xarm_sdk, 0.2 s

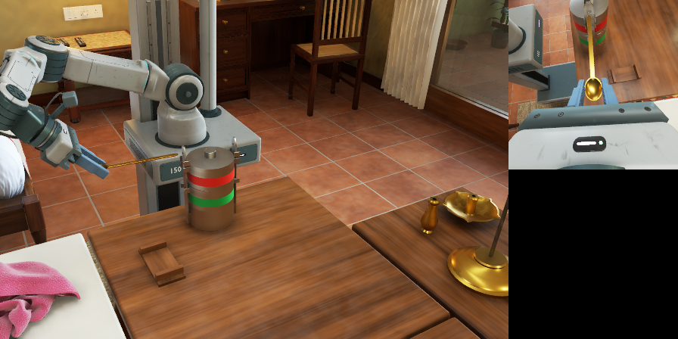R 417 -305 996, 6 68 -73, 100 -9 -1, 30. Base. Camera 1378 -484 1530, -75 43 -50, 49 87 2
arm.set_servo_cartesian([417.2, -305.4, 996.1, -179.4, -43.4, 84.3])
arm.set_gripper_position(232)
base.move(0.0, 0.0, 0.0)

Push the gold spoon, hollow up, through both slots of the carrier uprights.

arm.set_servo_cartesian([418.3, -297.9, 996.5, -179.4, -43.5, 84.4])
arm.set_gripper_position(3)
base.move(0.1, 0.0, 0.0)
